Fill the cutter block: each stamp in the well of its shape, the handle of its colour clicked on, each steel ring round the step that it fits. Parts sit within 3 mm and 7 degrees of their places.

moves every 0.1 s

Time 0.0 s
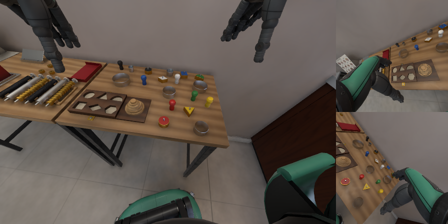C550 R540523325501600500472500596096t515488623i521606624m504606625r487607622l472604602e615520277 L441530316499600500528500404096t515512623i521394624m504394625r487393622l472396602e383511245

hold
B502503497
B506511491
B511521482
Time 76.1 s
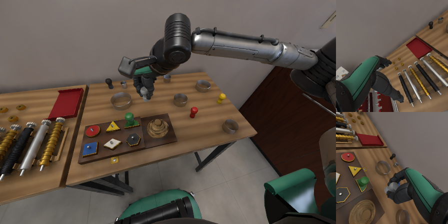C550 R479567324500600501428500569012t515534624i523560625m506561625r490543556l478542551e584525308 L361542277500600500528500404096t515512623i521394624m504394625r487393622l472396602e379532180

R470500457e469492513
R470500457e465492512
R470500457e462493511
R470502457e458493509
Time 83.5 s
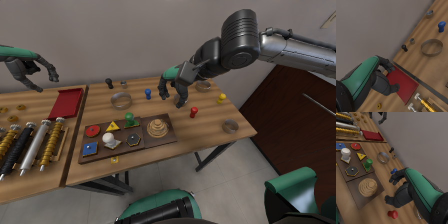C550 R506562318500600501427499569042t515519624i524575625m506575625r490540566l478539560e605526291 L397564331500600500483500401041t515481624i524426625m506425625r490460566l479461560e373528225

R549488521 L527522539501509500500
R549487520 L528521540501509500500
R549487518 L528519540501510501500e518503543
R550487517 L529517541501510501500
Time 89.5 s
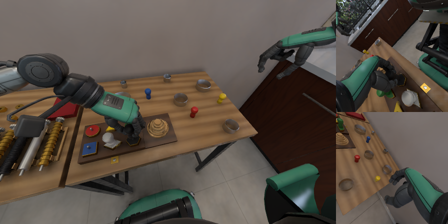C550 R588547341500600500427500569042t515519624i524575625m506575625r490540566l478539560e624532252 L471578294499600501400499497013t515467624i524439625m506439625r490457556l478458551e381537246

hold
L500501500
L500506502
L500511503499500500500
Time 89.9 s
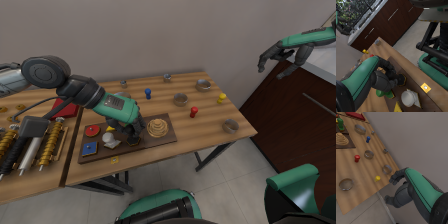C550 R588547341500600500427500569042t515519624i524575625m506575625r490540566l478539560e624532253 L471580295499600500400499497013t515467624i524439625m506439625r490457556l478458551e381537247

L500512501
L500511500
L500509500
L500508500
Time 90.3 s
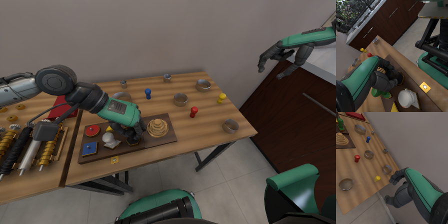C550 R588547341500600500427500569042t515519624i524575625m506575625r490540566l478539560e624532253 L471584295499600500400499497013t515467624i524439625m506439625r490457556l478458551e382539247

L500505500
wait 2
L500504500t501487496i499506499m500505498
L500506500t502479493i499510498m499509496
L500509500t502476491i498511496m499510495
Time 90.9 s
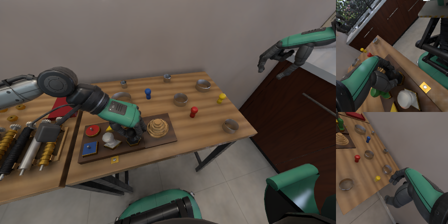C550 R588547342500600500427500569042t515519624i524575625m506575625r490540566l478539560e624532253 L471585296500600500400500497013t516467624i524439625m506440624r490457556l478458551e382540247

L500512500
L500514500i498511496m500510496
L500514500
L499514500
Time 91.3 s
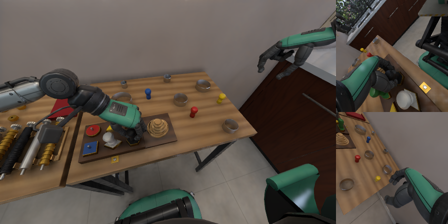C550 R588547342500600500427500569042t515519624i524575625m506575625r490540566l478539560e624532253 L471586296500600501400500497013t515468624i524440624m505441624r490457556l478458551e382541247

L499514500
hold
hold
L500503500
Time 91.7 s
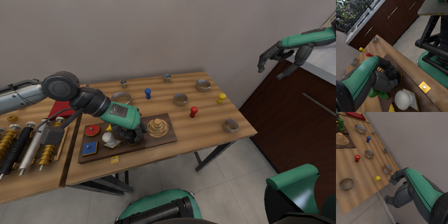C550 R588547341500600500427500569042t515519624i524575625m506575625r490540566l478539560e624532253 L471587295499600500400500497012t515468624i525440625m505441624r490457556l478458551e382541247

L500497500e500495501
L500492500
L500489500
L500491500
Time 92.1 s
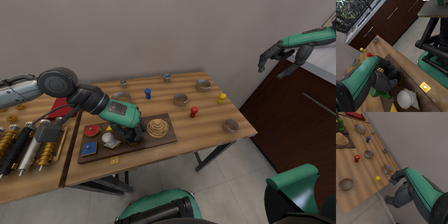C550 R588547341500600500427500569042t515519624i524575625m506575625r490540566l478539560e624532252 L471585295499600500400499497012t515467624i525439625m505440625r490457556l478458551e381539247

hold
hold
hold
L500506499t501488496i498506498m500506497
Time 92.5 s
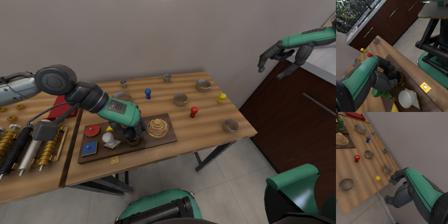C550 R588547341500600500427500569042t515519624i524575625m506575625r490540566l478539560e624532252 L471584295499600500400499497012t515467624i525439625m505440625r490457556l478458551e381539247

L500511499t500501500i500501500m500501500
Li500499500m500499500
Lt500501500i500498500m500498500
Lt500501500i500498500m500497500
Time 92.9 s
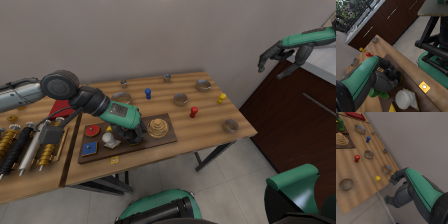C550 R588547341500600500427500569042t515519624i524575625m506575625r490540566l478539560e624532253 L471587295499600500400499497017t515469624i525436626m505438625r490457556l478458551e382540247

Lt500502500i500498500m500497500
Lt500508500i500492500m500491500r500501502l501502502
Lt500514500i499489500m500488500r500502506l501503503
Lt500510500m501490500l500502505
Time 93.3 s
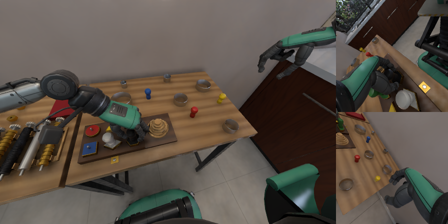C550 R588547341500600500427500569042t515519624i524575625m506575625r490540566l478539560e624532253 L471587295499600500400499497037t515480624i524427626m505427625r490459560l479461554e381540247

hold
Lr500500502l501500503
L500494500r500500502l501500502
L500479500r500500502
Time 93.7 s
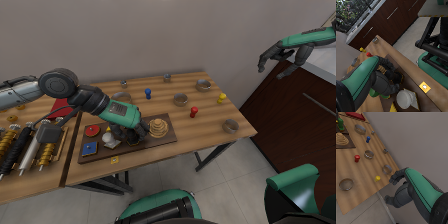C550 R588547341500600500427500569042t515519624i524575625m506575625r490540566l478539560e624532252 L471584295499600500400499497043t515482624i524425626m506424625r490459563l479461558e381540247

L503467501t500499500r500500502l500500502
L511465505r500500502e507485513
L521472511e514486523
L533485519e525492534
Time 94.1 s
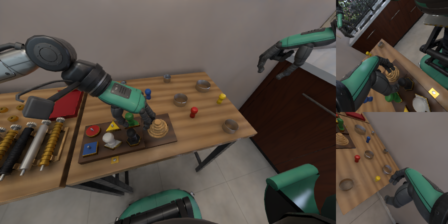C550 R588548342500600500427500569042t515519624i524575625m506575625r490540566l478539560e624532253 L477572299499600500400499497042t515482624i524425626m506424625r490459566l478461559e385534253

L542496524e532498539
L546500526e537498538
L547501525e539498535
L547500525501501499500e541497531
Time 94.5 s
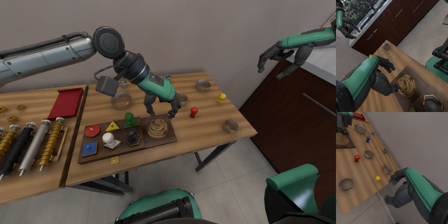C550 R588547341500600500427500569042t515519624i524575625m506575625r490540566l478539560e624532252 L497571310499600499400499497042t515482624i524425626m506424625r490459566l478461559e400533269

L546501525e544498528
L546500526e545498524
L546503526e548499521
L546506526e549501517
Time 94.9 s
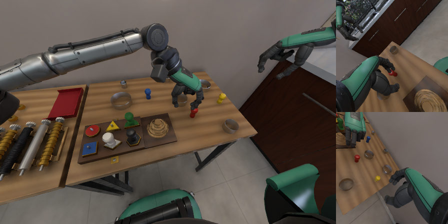C550 R588547341500600500427500569042t515519624i524575625m506575625r490540566l478539560e624532253 L516572322499600499400499498042t515482624i524425626m506424625r490459566l478461559e420532280

L541510523e546504512
L531518517e535508507
L519518511
L507511505
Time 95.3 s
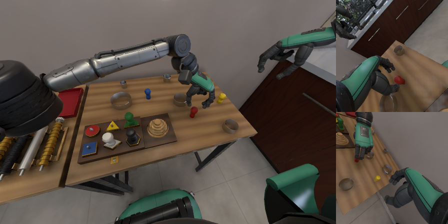C550 R588547341500600500427500569042t515519624i524575625m506575625r490540566l478539560e624532252 L528578329499600500400499498042t515482624i524425626m506424625r490459566l478461559e436535284

L501503502
hold
hold
L499511501
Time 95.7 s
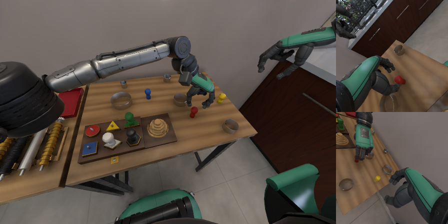C550 R588547341500600500427500569042t515519624i524575625m506575625r490540566l478539560e624532253 L528579329500600500400500498042t515482624i524425626m506424625r490459566l478461559e436535284

L498522502
L498527501
L499526501t500498500i500503500m500502500
L499520500t500492500i500509500m500508500
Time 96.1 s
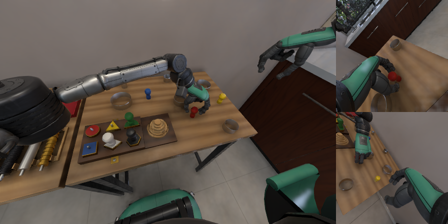C550 R588547341500600500427500569042t515519624i524575625m506575625r490540566l478539560e624532252 L527590329499600500400499498039t515480624i524427626m506426625r490459566l478461559e436541284

L500512500t500489500i500513500m500512500
L500505500t500489500i500513500m500512500
Lt500490500i500507500
Lt500497500i500504499m500505500
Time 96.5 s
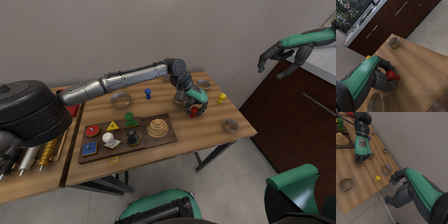C550 R588547341500600500427500569042t515519624i524575625m506575625r490540566l478539560e624532253 L527593330499600500400500498015t515469625i524439626m506438625r490459566l478461559e436543283

Lt500500499i499503499m500500499
Lt501496498i499505498m500502498r500500499l501499499
Lt501492497i499506498m500503498r500500497l501500497
Ll501500497
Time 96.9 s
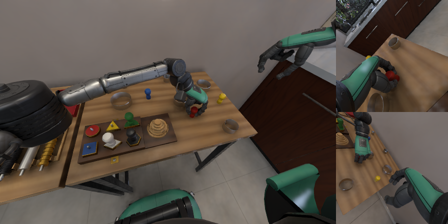C550 R588547341500600500427500569042t515519624i524575625m506575625r490540566l478539560e624532252 L527593330499600500400499498013t515469624i524441625m506440624r490459564l479461557e436543283

Lt501492498r500500497l501500497
Lm500503499r500500497l501500498
Lt502492498l500500498
L499498500i498506499r500500497l500500498
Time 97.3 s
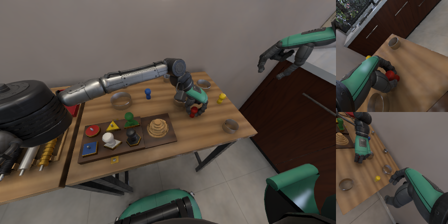C550 R588547341500600500427500569042t515519624i524575625m506575625r490540566l478539560e624532253 L527593330499600500400499498013t515468624i524441625m507440624r490460560l479461554e436543283

L499487499l500500498e498489501
L497474499m499504499r500499497l500499498
L490462497i499506498
L481456494
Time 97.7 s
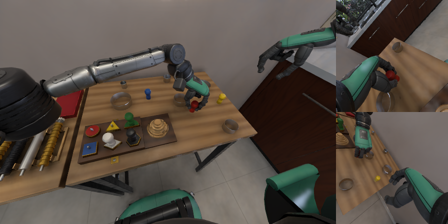C550 R588548342500600500427500569042t515519624i524575625m506575625r490540566l478539560e624532253 L524580329500600501400500498012t515469624i524441626m506441624r490459557l479460552e433537284

L470460492500500501500t501490498i499507498r500499499l500499499
L461469489e463486491
L454480487e458491487
L450489487m500504498r499499499l500499499e455498482
